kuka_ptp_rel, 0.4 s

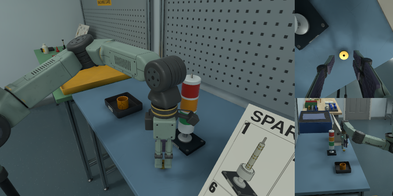R joints -37 110 85 104 69 90 -47, 680 -150 53, 0 0 -100, -36 -93 0, 46. Torso joints 602. Base. Camera 536 -465 429, 27 83 -49, 95 -32 -2

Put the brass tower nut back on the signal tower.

PTP_REL {A1 0.09, A2 -1.62, A3 2.39, A4 1.40, A5 2.26, A6 -2.21, A7 -0.69}
GRIP(40.4)
